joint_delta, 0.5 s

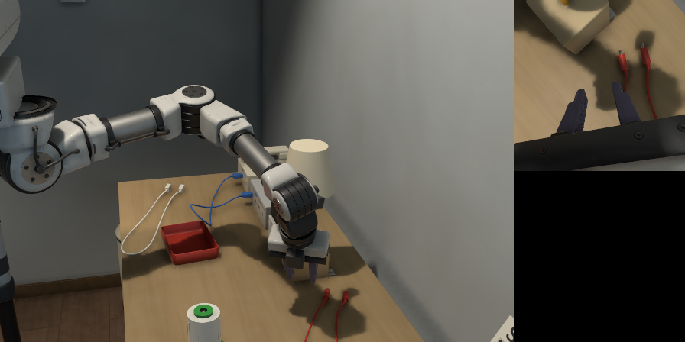R joints -28 97 101 103 102 94 44, 747 -111 824, 18 35 -92, 88 -47 -1, 36. Torso joints 590. Base. Camera 430 -1141 1494, 20 90 -38, 98 -21 0

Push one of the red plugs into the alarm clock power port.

R543480520346506484538500 B500500500
